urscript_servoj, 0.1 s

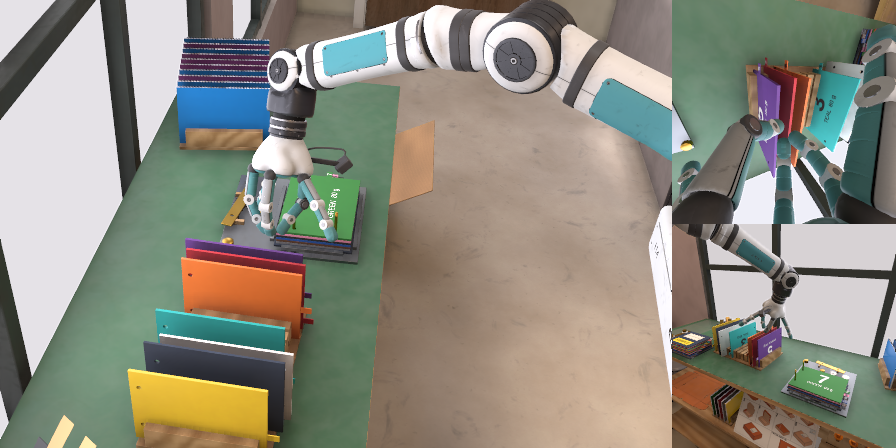R joints 24 71 49 25 73 -76, 723 -176 196, 1 44 -90, 74 60 30, 11, tips 0 -14 147, 113 -37 129, 8 11 146, -8 11 146, -113 -37 129. Torso joints 841. Base. Camera 462 920 1076, 11 -78 -61, -98 -19 6
servoj([0.4109, 1.2322, 0.8522, 0.4434, 1.2679, -1.3246])
rq_move(237)
set_thumb([0.000, -0.014, 0.147])
set_index([0.113, -0.037, 0.129])
set_middle([0.008, 0.011, 0.146])
set_ring([-0.008, 0.011, 0.146])
set_little([-0.113, -0.037, 0.129])
set_torso([0.841])
set_base([0.000, 0.000, 0.0000])

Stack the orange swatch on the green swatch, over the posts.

servoj([0.3310, 1.1981, 0.8699, 0.3106, 1.2139, -1.4517])
set_index([0.112, -0.036, 0.130])
set_ring([-0.007, 0.010, 0.146])
set_base([0.000, 0.000, 0.0001])
